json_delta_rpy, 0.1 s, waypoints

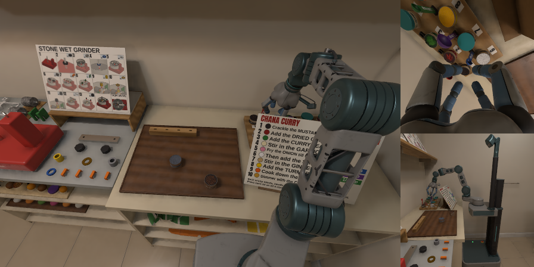R 654 -102 1042, 29 5 -96, -12 99 2, 37, tips 0 -28 158, 28 0 158, 0 28 158, -28 0 157. Base. Head 5 48. Camera 19 170 1567, 67 6 -74, 9 -100 0

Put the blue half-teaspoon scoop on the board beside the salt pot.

{"arm": {"position": {"x": -2.7, "y": 66.3, "z": 18.2}, "rotation": {"roll": 0.1, "pitch": -0.3, "yaw": -0.3}, "grip": 0.62, "thumb": {"thumb_x": 0.0, "thumb_y": -35.5, "thumb_z": 0.1}, "index": {"index_x": 36.0, "index_y": 0.0, "index_z": 0.1}, "middle": {"middle_x": 0.0, "middle_y": 35.9, "middle_z": 0.1}, "ring": {"ring_x": -35.0, "ring_y": 0.0, "ring_z": 0.1}}, "head": {"pan": -0.1, "tilt": 0.0}}
